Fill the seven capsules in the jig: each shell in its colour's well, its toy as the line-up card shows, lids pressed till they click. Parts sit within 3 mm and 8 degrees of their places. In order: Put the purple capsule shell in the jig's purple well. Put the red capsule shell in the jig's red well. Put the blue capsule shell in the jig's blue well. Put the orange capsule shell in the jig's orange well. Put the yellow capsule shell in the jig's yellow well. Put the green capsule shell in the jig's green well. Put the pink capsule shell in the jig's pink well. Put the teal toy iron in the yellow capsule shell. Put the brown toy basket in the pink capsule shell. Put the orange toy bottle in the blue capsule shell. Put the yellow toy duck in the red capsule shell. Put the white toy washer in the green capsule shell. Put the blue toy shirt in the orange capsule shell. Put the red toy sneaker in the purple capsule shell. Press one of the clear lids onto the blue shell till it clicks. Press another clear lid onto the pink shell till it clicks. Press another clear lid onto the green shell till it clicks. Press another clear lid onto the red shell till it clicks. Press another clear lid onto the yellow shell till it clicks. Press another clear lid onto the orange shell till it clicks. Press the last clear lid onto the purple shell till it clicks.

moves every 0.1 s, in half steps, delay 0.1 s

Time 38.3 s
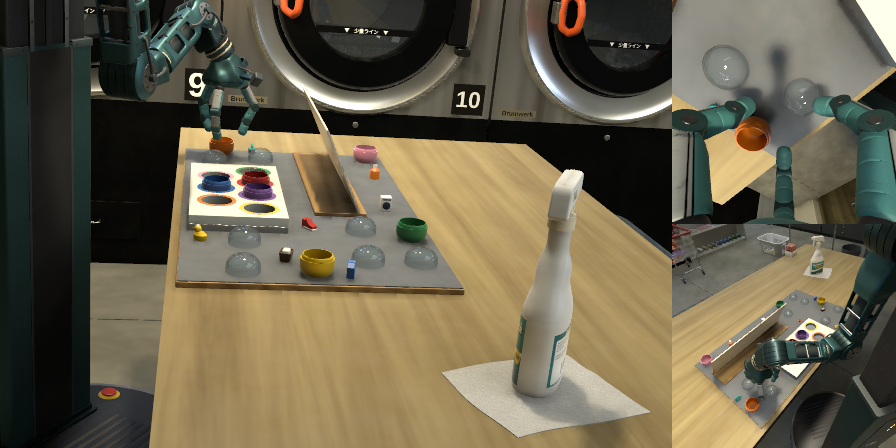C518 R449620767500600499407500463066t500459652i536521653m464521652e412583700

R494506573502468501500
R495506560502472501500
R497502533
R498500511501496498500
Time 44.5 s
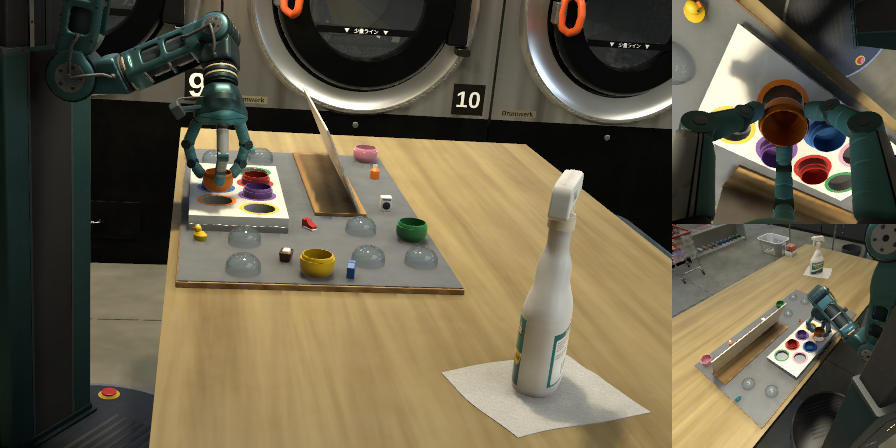C518 R457618671500600500478500597048t500469652i527516652m471517652e391582688

hold
R502500501497498501500
hold
R500510500500500500500
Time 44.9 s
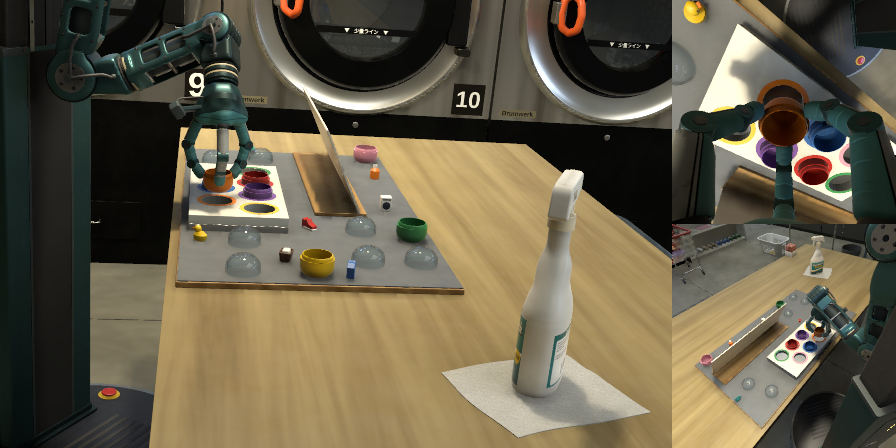C518 R457618671500600500478500597048t500469652i527516652m471517652e391582688

R501526498
R501538498
R498540499
R498530499
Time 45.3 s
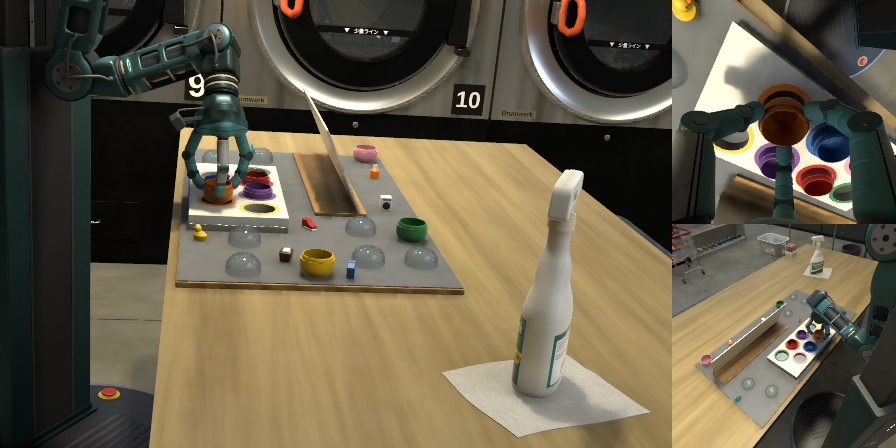C518 R458623671500600500478500597048t500469652i527516652m471517652e390582688

hold
hold
hold
Rt500504499i495497499m505497499
Rt500501500i499500500m501500500
